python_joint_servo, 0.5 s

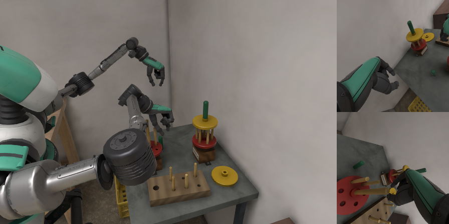R joints 116 21 -93 102 -120 81 -128, 549 26 201, 18 -29 -94, 89 45 3, 9, tips 15 29 125, 15 64 125, 6 44 74, -10 40 66, -21 39 60. L joints 96 51 -48 82 80 -88 -2, 618 284 305, 0 0 -100, -89 46 0, 9, tips 15 -29 124, 16 -64 126, 7 -43 74, -10 -40 66, -21 -39 60. Torso joints 172. Base. Camera 296 -659 687, 32 81 -48, 92 -39 -4
right.servo_j([2.025, 0.362, -1.628, 1.786, -2.090, 1.415, -2.232])
right.gripper.move(0.009)
right.move_thumb(0.015, 0.029, 0.125)
right.move_index(0.015, 0.064, 0.125)
right.move_middle(0.006, 0.044, 0.074)
right.move_ring(-0.010, 0.040, 0.066)
right.move_little(-0.021, 0.039, 0.060)
left.servo_j([1.669, 0.898, -0.846, 1.427, 1.402, -1.530, -0.032])
left.gripper.move(0.009)
left.move_thumb(0.015, -0.029, 0.124)
left.move_index(0.016, -0.064, 0.126)
left.move_middle(0.007, -0.043, 0.074)
left.move_ring(-0.010, -0.040, 0.066)
left.move_little(-0.021, -0.039, 0.060)
torso.move(0.172)
base.move(0.000, 0.000, 0.000)

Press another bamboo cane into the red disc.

right.servo_j([1.949, 0.732, -1.685, 2.064, -2.138, 1.161, -2.498])
right.move_ring(-0.010, 0.040, 0.065)
left.servo_j([1.668, 0.899, -0.846, 1.427, 1.402, -1.530, -0.033])
left.move_thumb(0.015, -0.029, 0.125)
left.move_index(0.015, -0.064, 0.126)
